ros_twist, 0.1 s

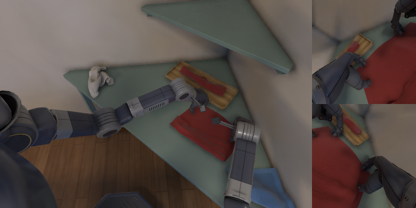R 651 -178 15, 0 0 -100, 98 22 0, 49, tips 15 15 125, 24 78 125, 6 78 125, -10 40 66, -21 39 60. L 664 17 15, 0 0 -100, -98 20 0, 49, tips 15 -15 125, 23 -79 125, 6 -79 125, -10 -40 66, -21 -39 59. Base. Camera 163 -210 776, 41 42 -81, 67 -74 -5

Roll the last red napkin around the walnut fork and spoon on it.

right_twist: {linear: {x: -0.001, y: 0.000, z: -0.005}, angular: {x: 0.00, y: 0.00, z: 0.00}}
right_gripper: {position: 0.049}
right_thumb: {thumb_x: 0.000, thumb_y: 0.000, thumb_z: 0.000}
right_index: {index_x: 0.000, index_y: 0.000, index_z: 0.000}
right_middle: {middle_x: 0.000, middle_y: 0.000, middle_z: 0.000}
right_ring: {ring_x: 0.000, ring_y: 0.000, ring_z: 0.000}
right_little: {little_x: 0.000, little_y: 0.000, little_z: 0.000}
left_twist: {linear: {x: 0.000, y: -0.007, z: -0.012}, angular: {x: 0.00, y: 0.00, z: 0.00}}
left_gripper: {position: 0.049}
left_thumb: {thumb_x: 0.000, thumb_y: 0.000, thumb_z: 0.000}
left_index: {index_x: 0.010, index_y: 0.006, index_z: 0.009}
left_middle: {middle_x: 0.000, middle_y: 0.000, middle_z: 0.000}
left_ring: {ring_x: 0.000, ring_y: 0.000, ring_z: 0.000}
left_little: {little_x: 0.000, little_y: 0.000, little_z: 0.000}
cmd_vel: {linear: {x: 0.000, y: 0.000}, angular: {z: 0.00}}
